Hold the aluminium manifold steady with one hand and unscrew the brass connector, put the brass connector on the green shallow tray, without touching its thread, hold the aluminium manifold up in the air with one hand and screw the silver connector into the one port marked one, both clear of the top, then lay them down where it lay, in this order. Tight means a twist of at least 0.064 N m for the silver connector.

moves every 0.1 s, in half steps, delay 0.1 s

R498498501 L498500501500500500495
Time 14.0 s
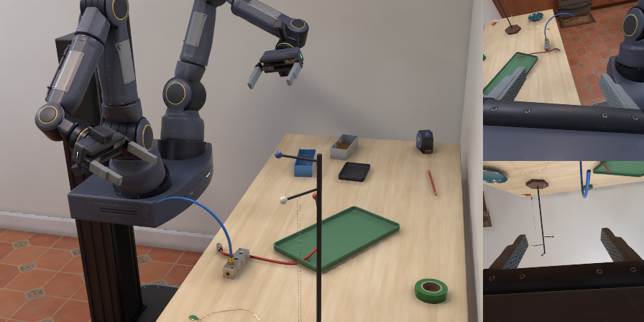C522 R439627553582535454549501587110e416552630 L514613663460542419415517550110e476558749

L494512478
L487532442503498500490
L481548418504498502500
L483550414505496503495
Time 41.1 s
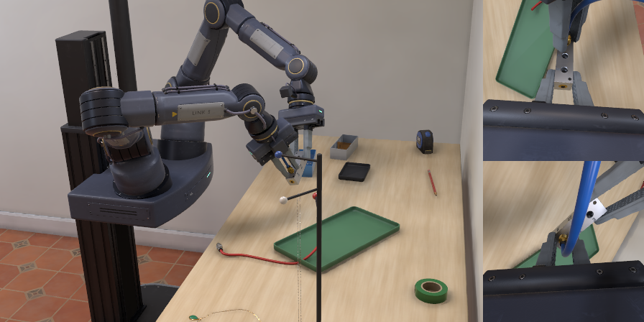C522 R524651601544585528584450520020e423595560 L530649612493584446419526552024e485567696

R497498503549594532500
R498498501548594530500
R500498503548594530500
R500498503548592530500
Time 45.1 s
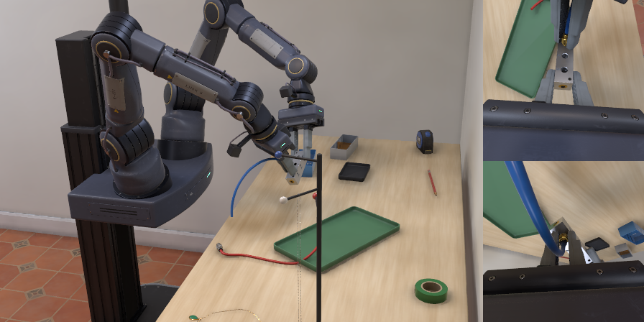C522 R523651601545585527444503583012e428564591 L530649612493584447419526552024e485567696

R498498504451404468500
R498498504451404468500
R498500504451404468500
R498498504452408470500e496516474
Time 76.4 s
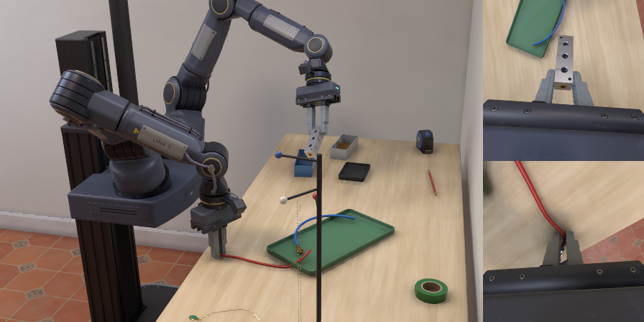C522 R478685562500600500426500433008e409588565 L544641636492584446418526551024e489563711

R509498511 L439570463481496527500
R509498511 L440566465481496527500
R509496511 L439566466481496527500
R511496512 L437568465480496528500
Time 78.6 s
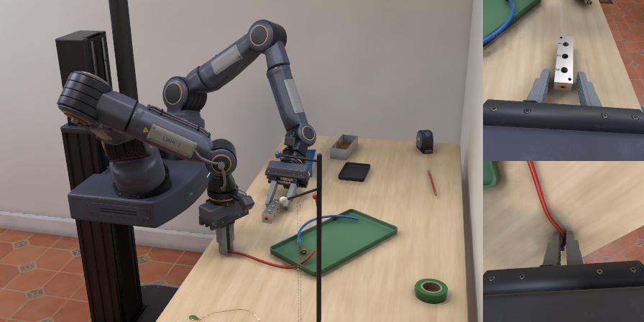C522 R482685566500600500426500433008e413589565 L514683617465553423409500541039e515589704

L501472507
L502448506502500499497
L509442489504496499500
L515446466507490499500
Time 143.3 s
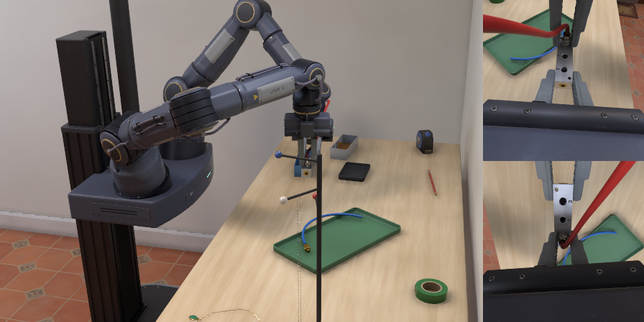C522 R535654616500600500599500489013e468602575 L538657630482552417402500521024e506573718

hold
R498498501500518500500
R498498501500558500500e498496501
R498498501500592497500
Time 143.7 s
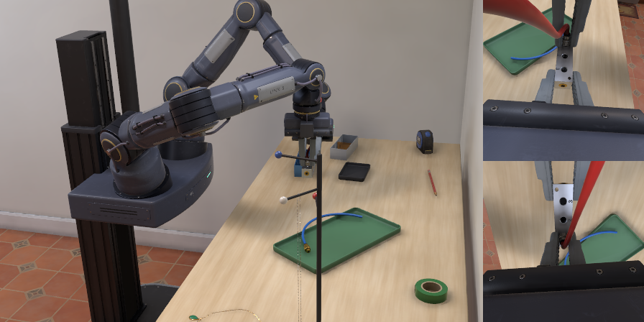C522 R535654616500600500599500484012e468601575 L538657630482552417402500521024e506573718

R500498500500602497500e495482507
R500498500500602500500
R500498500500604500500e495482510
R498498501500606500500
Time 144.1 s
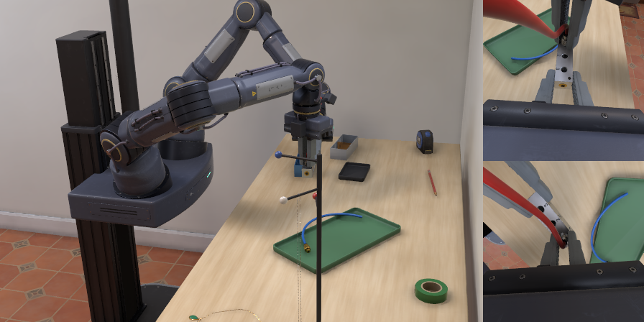C522 R535654616500600500565500424012e467598576 L538657629483552417402500520024e506573718

R498498501502606499500e495480510
R500498500500604497500
R500498500500604500500e496480511
R500498500500606500500
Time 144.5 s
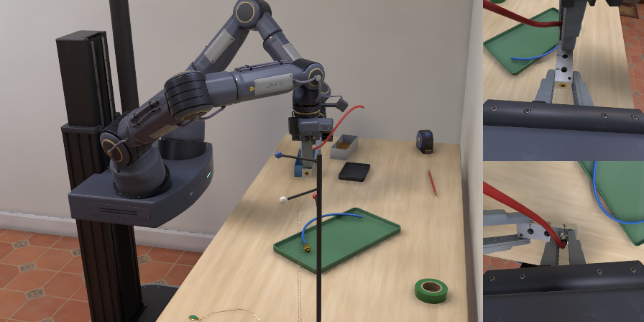C522 R535654616500600500493500400012e466593578 L538657629483552417402500520024e506573718

R500498500500606500500e495480512
R499498498499604498500
R499498498499604498500e495482512
R500498500502604499500
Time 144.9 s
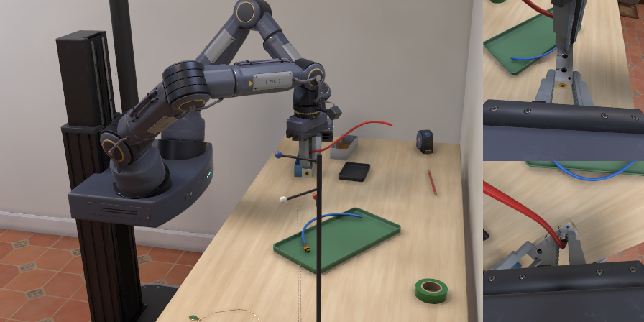C522 R535654616500600500425500434012e465588581 L538657629482552417402500520024e506573718

R500500500502606499500
R499498498500604500500e496482517
R497498500500604500500
R499498498499606498500e498484515
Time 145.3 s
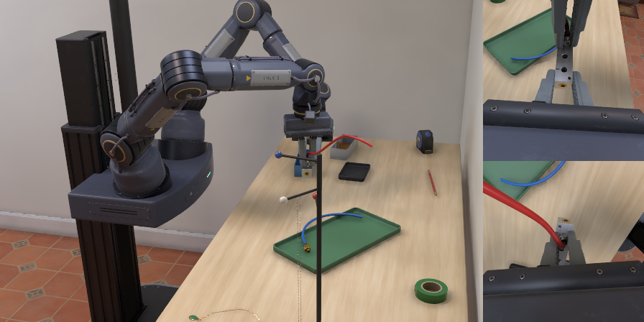C522 R535654616500600501400500504012e463584585 L537657629482552417402500521024e506573718

R500498500499604498500
R499498498500586500500
R497498500500546500500
hold
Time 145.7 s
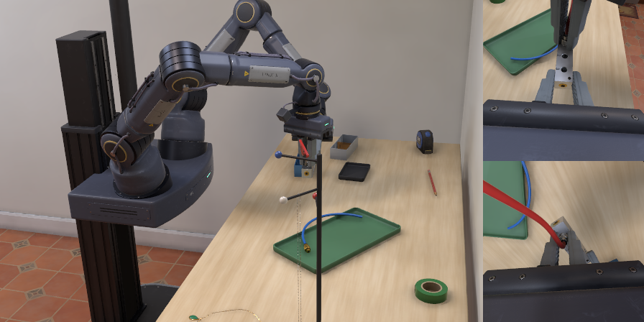C522 R535654616500600500428500570012e463580588 L537657629482552417402500521024e506573718

hold
R500498500500500500500
hold
hold
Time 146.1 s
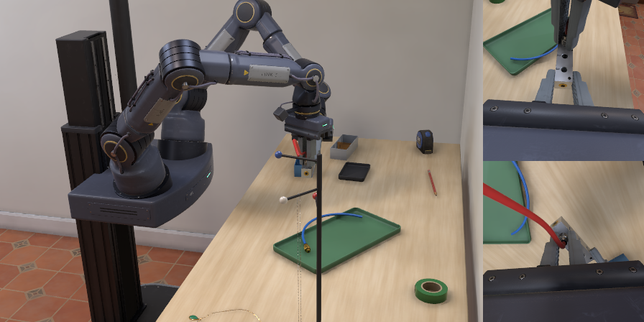C522 R535654616500600500432500574012e462580589 L537657629482552417402500521024e506573718

R497498500500500500510
R497498500500500500508
hold
hold
hold
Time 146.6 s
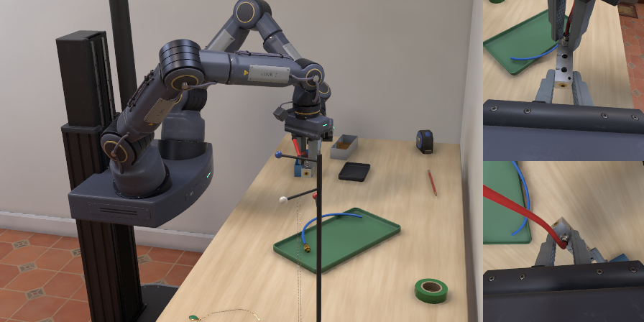C522 R535654616500600500433500574022e462579589 L537657630482552417402500521024e506573718

hold
R498500501499480498500
R498500501499440498500e505514488
R498498501500408500500
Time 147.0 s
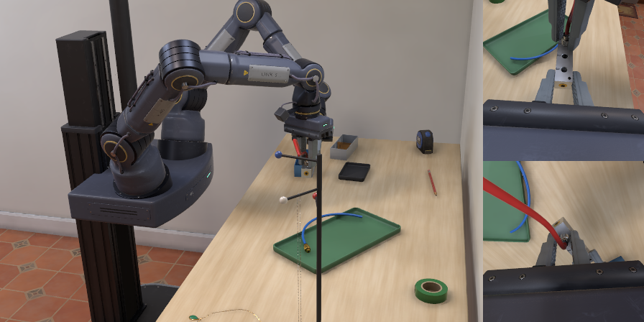C522 R535654616501600500425501566020e462580589 L537657630482552417402500521024e506573718

R498498501500396500500e508524479
R498500501500396500500
R497500500498396501500
R498498501497396500500e510524484
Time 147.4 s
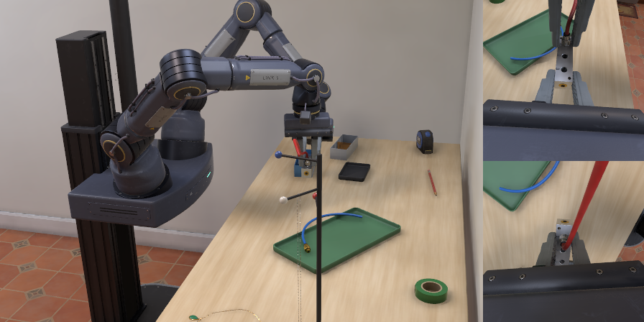C522 R535654616501600500400501497020e463584585 L537657630482552417402500521024e506573718

R498498501499394498500
R498500501500394500500
R498498501498396501500e509526486
R498498501498396501500
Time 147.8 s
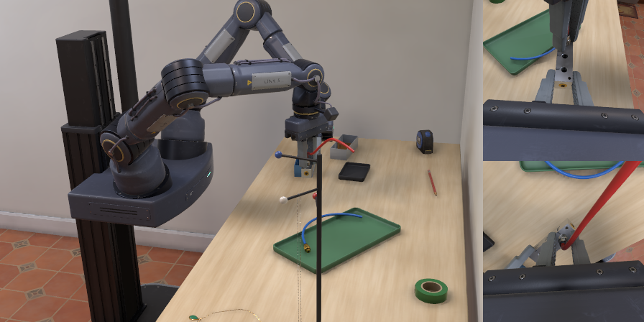C522 R535654616501600500431501428020e464588581 L537657630482552417402500521024e506573718

R498500501500394500500
R498498501500396500500e508526488
R498498501499398498500
R498500501497398500500e509526489
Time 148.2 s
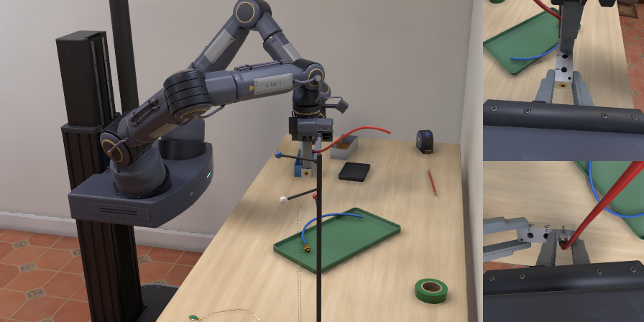C522 R535654616501600500501500400020e466593578 L537657630482552417402500521024e506573718

R497498503498396501500
R498500501498396501500e511526491
R498498501499394498500
R498498501500396500500e508524491
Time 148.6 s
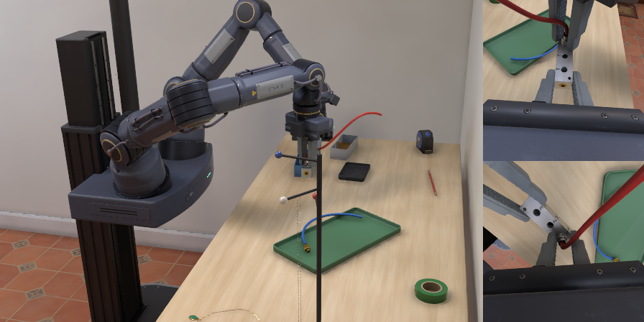C522 R535654616501600500571500429020e467598576 L537657630482552417402500521024e506573718

R498498501500396500500
R498500501498414501500
R497500503499456498500
Re503510497
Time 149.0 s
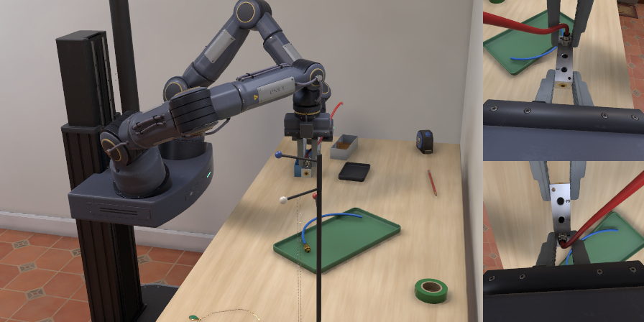C522 R535654616500600500599500488020e468602575 L537657630482552417402500521024e506573718

R497498500500500500500
hold
hold
R498498501500500500479
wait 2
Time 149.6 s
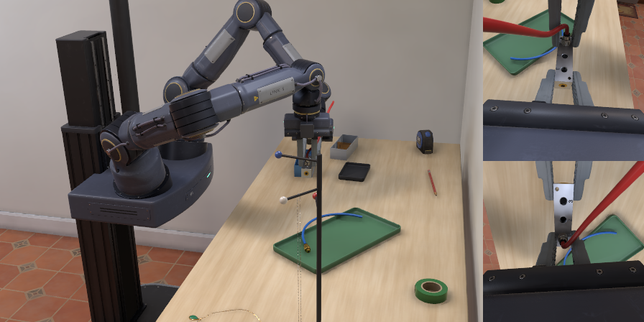C522 R535654616500600500599500489020e468603574 L537657630482552417402500521024e506573718

hold
hold
hold
R498498501499516498500
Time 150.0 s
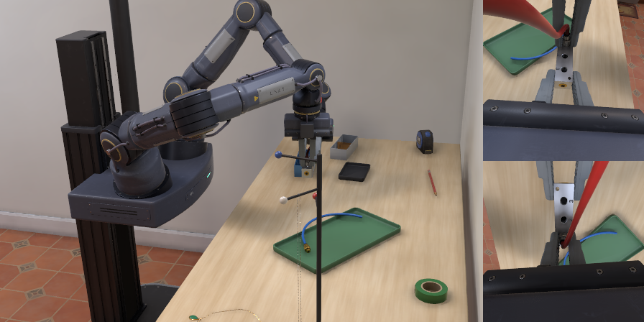C522 R535654616500600500599500489012e469603574 L538657630482552417402500521024e506573718

R498498501499556498500
R498498501500588500500e497486505
R498498501500600500500
R500500500500604500500
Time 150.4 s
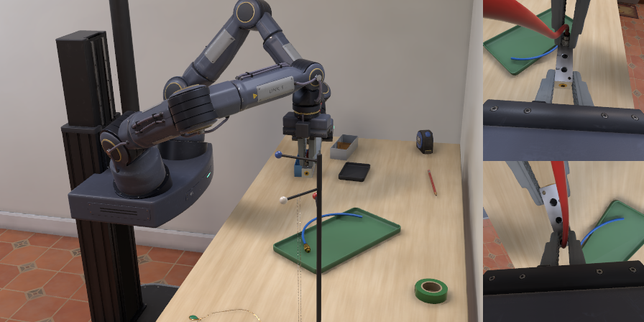C522 R535654616500600500589500455012e468600575 L538657630482552417402500521024e506573718

R498498501502606499500e495480510
R498498501502606499500
R498498501500606500500e496480511
R500498500500604500500
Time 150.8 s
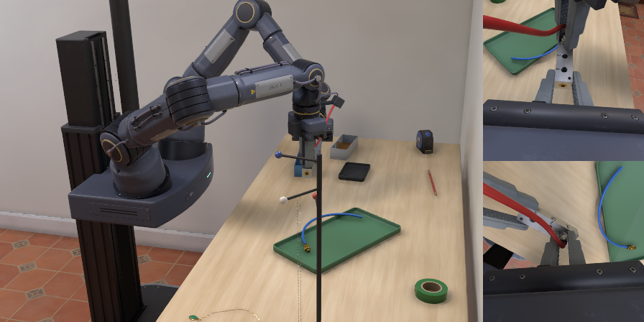C522 R535654616500600500533500405012e466596577 L538657629482552417402500520024e506573718

R500498500500604500500e496482511
R500498500500606500500
R500498500499606498500e495480512
R500498500499604498500
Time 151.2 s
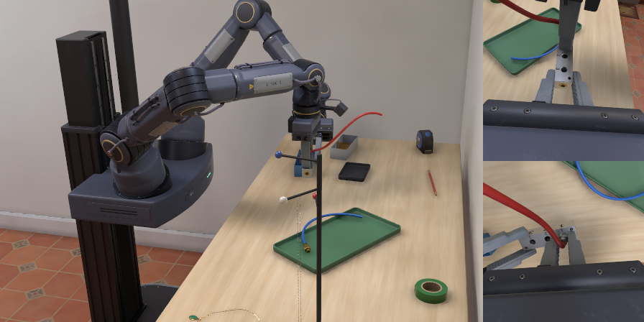C522 R535654616500600500457500410012e465591580 L538657629483552417402500520024e506573718

R499498498502606499500
R499500498502604499500e495482512
R499498498500604500500
R500498500500606500500e499484514
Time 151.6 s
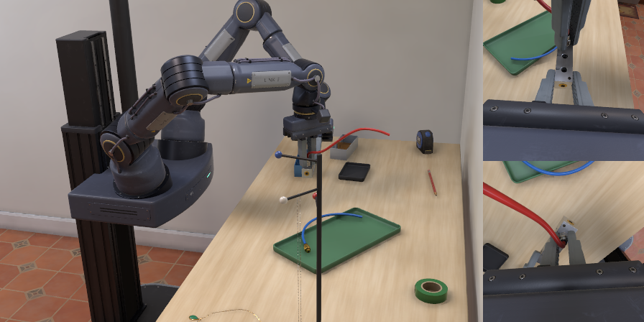C522 R535654616501600500406501465012e464586583 L538657629482552417402500520024e506573718

R499498498499604498500
R499500498500602500500
R499498498500606500500e499484517
R499498498500590500500
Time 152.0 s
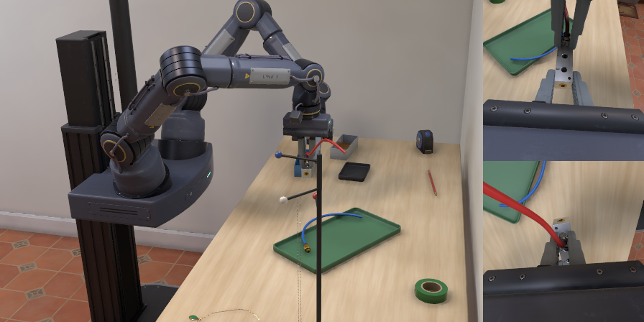C522 R535654616500600500408500540012e463582587 L537657629482552417402500521024e506573718

R499498498500550500500
R499498498500516500500
hold
hold
